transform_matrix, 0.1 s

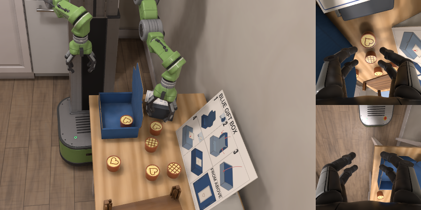R 372 -110 173, 0 0 -100, 0 100 0, 58, tips 18 -37 147, 18 36 147, -18 36 147, -18 -36 147. L 635 193 119, 18 -13 -97, 56 83 -1, 51, tips 19 34 146, 18 -33 146, -18 -34 147, -18 34 147. Base. Camera 1623 -217 1264, -65 26 -71, 23 96 14
right matrix: -1.000 0.000 -0.003 0.372 0.000 1.000 0.000 -0.110 0.003 0.000 -1.000 0.173; gripper: 0.058; thumb: 0.018 -0.037 0.147; index: 0.018 0.036 0.147; middle: -0.018 0.036 0.147; ring: -0.018 -0.036 0.147
left matrix: -0.809 0.558 0.183 0.635 0.543 0.829 -0.130 0.193 -0.224 -0.006 -0.975 0.119; gripper: 0.051; thumb: 0.019 0.034 0.146; index: 0.018 -0.033 0.146; middle: -0.018 -0.034 0.147; ring: -0.018 0.034 0.147
base: 0.000 0.000 0.000

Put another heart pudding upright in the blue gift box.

right matrix: -1.000 0.000 -0.003 0.372 0.000 1.000 0.000 -0.111 0.003 0.000 -1.000 0.173; index: 0.018 0.037 0.147; middle: -0.018 0.037 0.147; ring: -0.018 -0.037 0.147
left matrix: -0.810 0.557 0.181 0.634 0.542 0.830 -0.130 0.193 -0.223 -0.007 -0.975 0.117; gripper: 0.054; thumb: 0.019 0.037 0.146; index: 0.018 -0.037 0.146; middle: -0.018 -0.037 0.147; ring: -0.018 0.037 0.147
